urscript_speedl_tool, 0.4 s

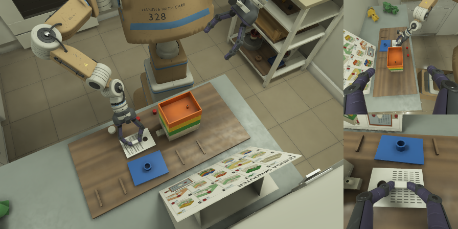R -162 948 411, 29 77 -57, -89 0 -45, 22, tips 0 -20 146, 0 19 146. L 141 585 594, -60 75 -28, -43 0 90, 112, tips 0 65 146, 0 -64 147. Base. Camera 988, -1 87 49, 100 1 0

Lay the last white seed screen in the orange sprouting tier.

speedl(in_tool([0.041, 0.000, -0.048, 0.00, 0.00, 0.00]), a=5) # right
rq_move(245) # right
set_thumb([0.000, 0.038, -0.019]) # right
set_index([0.000, -0.050, -0.029]) # right
speedl(in_tool([0.000, 0.000, 0.000, 0.00, 0.00, 0.00]), a=5) # left
rq_move(28) # left
set_thumb([0.000, 0.000, 0.000]) # left
set_index([0.000, 0.000, 0.000]) # left
set_base([0.000, 0.000, 0.000])
